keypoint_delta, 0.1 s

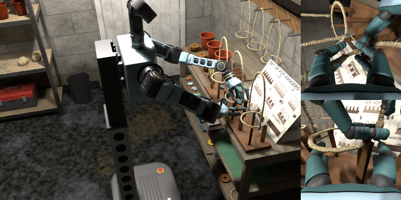R 413 1093 1412, 87 8 49, 49 2 -87, 112, tips 19 -67 131, 19 70 130, -19 66 131, -19 -68 130. L 441 1025 1363, 42 59 -69, -31 81 50, 20, tips 19 18 131, 19 -18 131, -19 -18 131, -19 18 131. Base. Camera 1931, -4 59 81, 100 7 0

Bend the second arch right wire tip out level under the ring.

R501501500499504500500498500t500500500i500499500m500500500r500501500 L498510502495511507504488493t500514503i500500500m500499500r500513503 B500500500
